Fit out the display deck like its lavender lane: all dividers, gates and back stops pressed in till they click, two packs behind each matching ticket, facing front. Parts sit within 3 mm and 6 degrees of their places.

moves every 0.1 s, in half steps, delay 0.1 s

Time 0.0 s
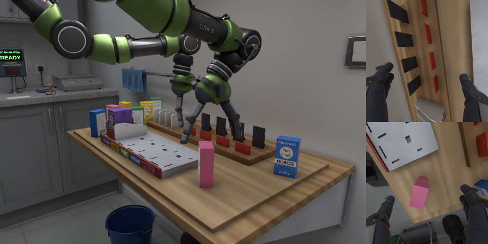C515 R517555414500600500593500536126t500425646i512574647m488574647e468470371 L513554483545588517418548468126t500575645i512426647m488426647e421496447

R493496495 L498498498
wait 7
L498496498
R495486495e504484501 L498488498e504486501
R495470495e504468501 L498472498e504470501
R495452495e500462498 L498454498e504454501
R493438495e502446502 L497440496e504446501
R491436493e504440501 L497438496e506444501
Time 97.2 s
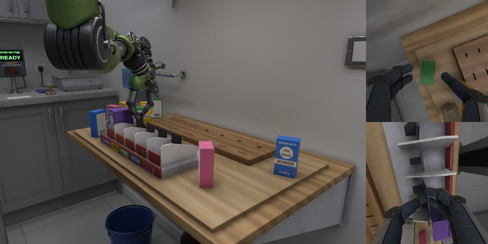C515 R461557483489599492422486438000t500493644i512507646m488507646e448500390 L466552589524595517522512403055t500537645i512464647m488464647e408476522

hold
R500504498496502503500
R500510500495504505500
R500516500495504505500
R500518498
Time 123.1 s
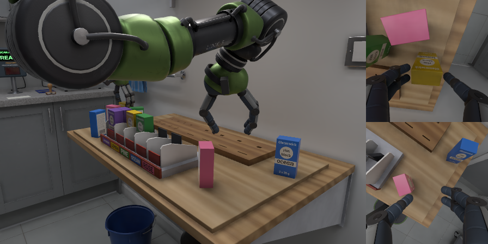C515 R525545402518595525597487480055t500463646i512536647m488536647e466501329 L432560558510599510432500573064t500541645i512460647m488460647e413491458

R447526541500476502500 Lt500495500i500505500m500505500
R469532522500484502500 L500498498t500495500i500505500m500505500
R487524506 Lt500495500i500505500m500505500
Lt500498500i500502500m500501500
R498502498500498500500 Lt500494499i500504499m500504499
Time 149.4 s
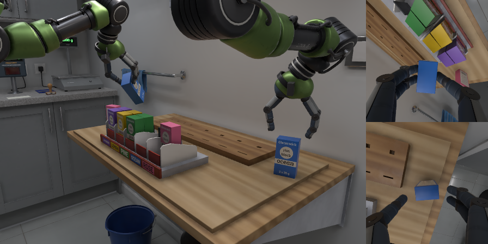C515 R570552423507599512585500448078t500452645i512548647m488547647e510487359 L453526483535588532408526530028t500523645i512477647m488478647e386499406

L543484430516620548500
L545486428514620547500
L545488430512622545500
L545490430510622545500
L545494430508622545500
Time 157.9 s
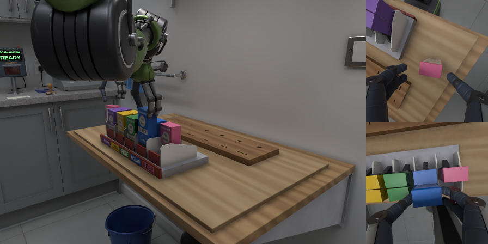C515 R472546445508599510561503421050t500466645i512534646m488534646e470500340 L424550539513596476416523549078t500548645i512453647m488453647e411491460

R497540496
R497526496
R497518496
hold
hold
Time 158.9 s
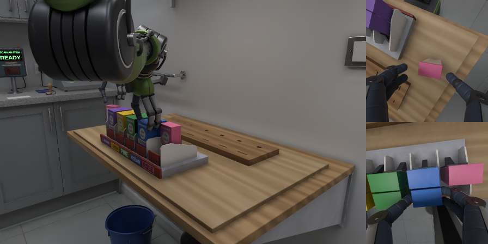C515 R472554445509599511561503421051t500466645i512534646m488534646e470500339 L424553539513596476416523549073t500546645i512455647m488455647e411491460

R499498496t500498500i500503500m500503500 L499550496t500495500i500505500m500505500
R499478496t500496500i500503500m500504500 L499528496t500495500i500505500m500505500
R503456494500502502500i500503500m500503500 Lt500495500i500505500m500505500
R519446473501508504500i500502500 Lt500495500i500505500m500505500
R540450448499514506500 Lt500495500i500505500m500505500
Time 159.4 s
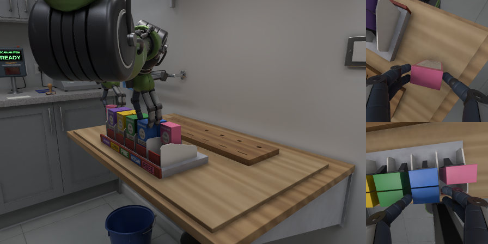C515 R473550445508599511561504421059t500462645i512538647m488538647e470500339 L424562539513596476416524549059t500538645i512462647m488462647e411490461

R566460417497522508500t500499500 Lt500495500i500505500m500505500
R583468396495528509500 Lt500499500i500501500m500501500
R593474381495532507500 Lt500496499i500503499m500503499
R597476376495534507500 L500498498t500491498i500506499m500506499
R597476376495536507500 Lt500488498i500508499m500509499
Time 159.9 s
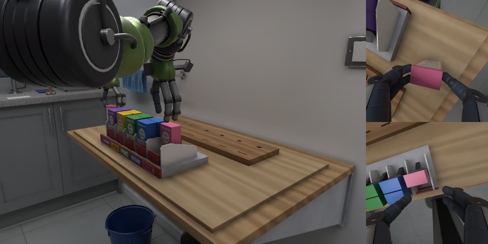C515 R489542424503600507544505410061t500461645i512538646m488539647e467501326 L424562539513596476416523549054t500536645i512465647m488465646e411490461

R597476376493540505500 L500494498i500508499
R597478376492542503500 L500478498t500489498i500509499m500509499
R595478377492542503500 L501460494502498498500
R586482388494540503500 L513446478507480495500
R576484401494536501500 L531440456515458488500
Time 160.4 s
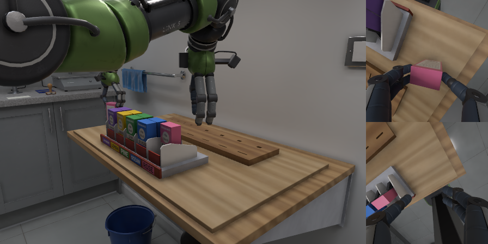C515 R511536397500600503514503401061t500461645i512538646m488539647e456499317 L424558539514596477416524548052t500534645i512465647m488465647e411490460

R558488422496528499500 L553438427520436481500
R543490442496520499500 L570438404521424475500
R526494466 L580438389520418469500
L583438382520418465500
L583440378517418461500
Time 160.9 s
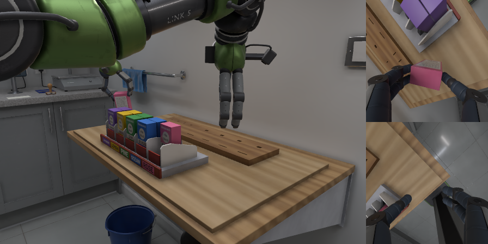C515 R521534384500600500497500400061t500461645i512538646m488539647e451498319 L438544521535593505406535505052t500534645i512465647m488465647e408498440

L581444376515420460500
L574446371509420459500
L569448368502422457500
L563446365495422460500
L561448363487422463500
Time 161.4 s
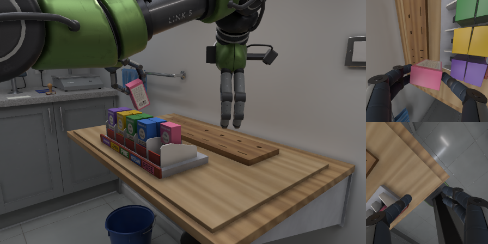C515 R522534383500600500497500400061t500461645i512538646m488539647e451498319 L456531494546579541434561457052t500535645i512465647m488465647e397500412

L558456361476420469500
L556468358464420472500
L552482356453418482500
L549492352446420491500
L549496352443420499500
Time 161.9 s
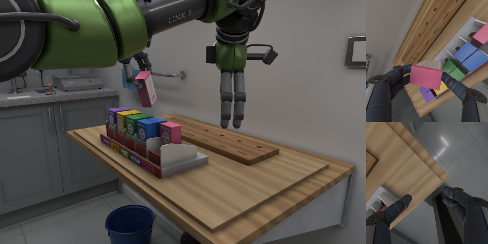C515 R522534383500600500497500400061t500461645i512538646m488539647e451498319 L468523463532581549488555417052t500535645i512465647m488465647e384499407

L550498354444420503500
L547506365450422505500
L541518382458424505500
L533538411476432505500
R498498498 L526556440493440507500
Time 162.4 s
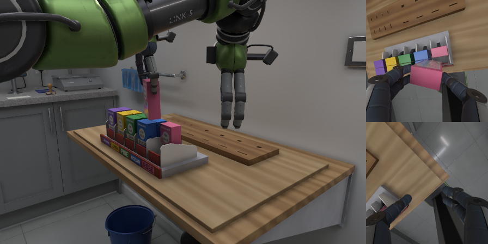C515 R522534383500600500497500400061t500461645i512538646m488539647e451498319 L478525433505596528541523412052t500535645i512465647m488465647e389500416

L516564470505456505500
L508556487508472503500
L504534497
L500516500
hold
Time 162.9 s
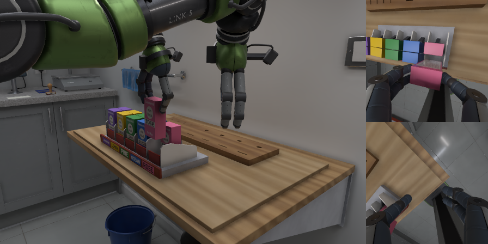C515 R522534383500600500497500400061t500461645i512538646m488539647e451498319 L481536428494595530562527426052t500534645i512465647m488465647e390500418

hold
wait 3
R498500500 L498498500500498500500
R496500501
hold
L498498500
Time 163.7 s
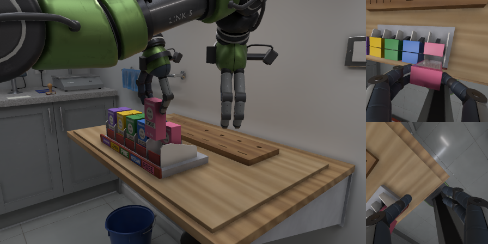C515 R522534384500600500497500400061t500461645i512538646m488539647e451498319 L481537428494595530563527427052t500534645i512465647m488465647e390500418

hold
hold
Rt500496501i500504500m500504500 L509514507500502500500
Rt500490501i500510500m500509500 L518530516
Ri500509500 L520544517
L513552510
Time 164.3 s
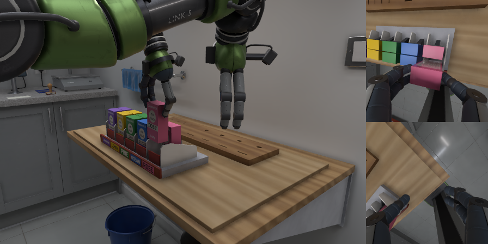C515 R521534384500600500497500400073t500454646i512544647m488544647e451498319 L483540430494595530562527426052t500534645i512465647m488465647e391500417

L506560503
L500562500
L496554499
L496542499
L496528499
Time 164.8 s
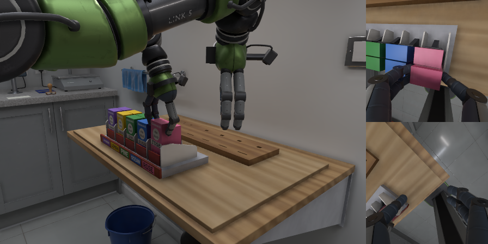C515 R521534384500600500497500400080t500451646i512548647m488547647e451498319 L484553431493595530562527426052t500534645i512465647m488465647e391500417

L498518498
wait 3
Lt500495499i500505499m500505499
Lt500499500i500501500m500501500
Lt500502500i500499500m500499500
L498496498t500503500i500498500m500498500
L498476500t500503500i500497500m500497500
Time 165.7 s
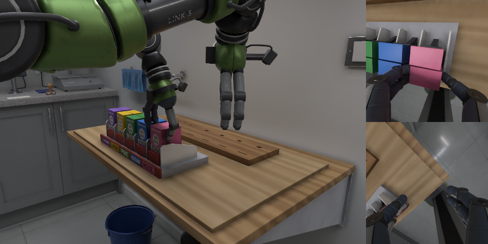C515 R521534384500600500497500400080t500451646i512548647m488547647e451498319 L484556431494595530562527426054t500535645i512464647m488464647e391500417

L496454501498498500500
L489436508491488493500
L474434519484474488500t500502500
L452444551484456486500
L436458579486442488500
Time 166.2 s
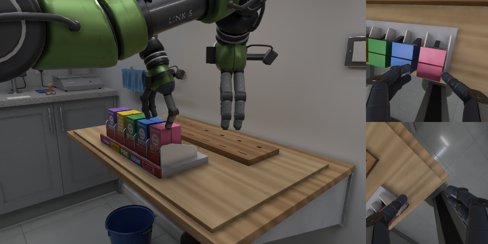C515 R522534384500600500497500400080t500451646i512548647m488547647e451498319 L482547432495597525568521430060t500538645i512461647m488461647e389500416

L421470605491432489500t500501501
L413478618493426491500
L409482625493422493500
L408484627495420493500
L408484629495420493500
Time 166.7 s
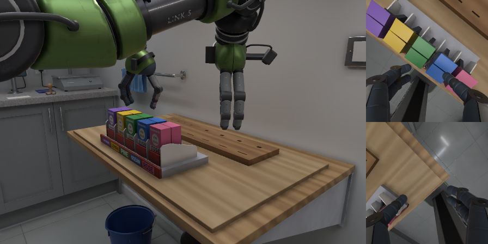C515 R521534384500600500497500400080t500451646i512548647m488547647e451498319 L466539454495599512595509472062t500540646i512461647m488461647e381498405

L408484629495420493500
L408484629495422493500
L409486625495424493500
L414488614495432493500
L426490600495442495500
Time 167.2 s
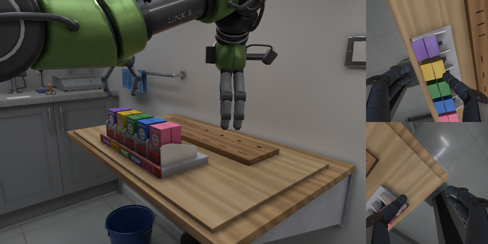C515 R521534384500600500497500400080t500451646i512548647m488547647e451498319 L445536483497600503595502532062t500540646i512461647m488461647e392499400

L442490578497454496500
L459494556498468498500
L476496529500482500500
L489498511500492500500
hold
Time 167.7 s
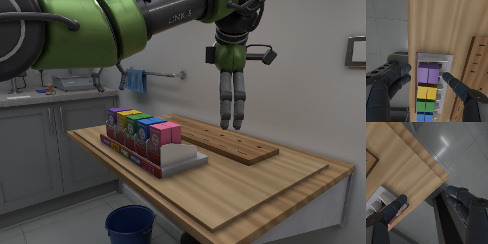C515 R521534384500600500497500400080t500451646i512548647m488547647e451498319 L433534499500600499579500561062t500540646i512461647m488461647e398500408

hold
hold
hold
hold
hold
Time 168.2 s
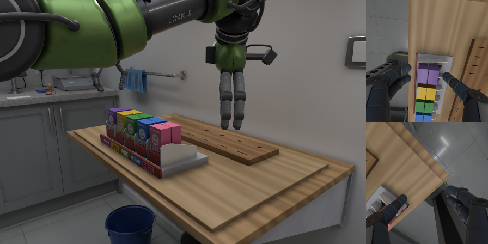C515 R521534384500600500497500400080t500451646i512548647m488547647e451498319 L433534500500600500578500562062t500540646i512461647m488461647e398500408

hold
hold
hold
hold
hold
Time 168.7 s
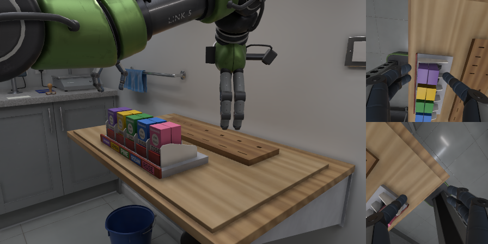C515 R521534384500600500497500400080t500451646i512548647m488547647e451498319 L433534500500600500578500562062t500540646i512461647m488461647e398500408

done
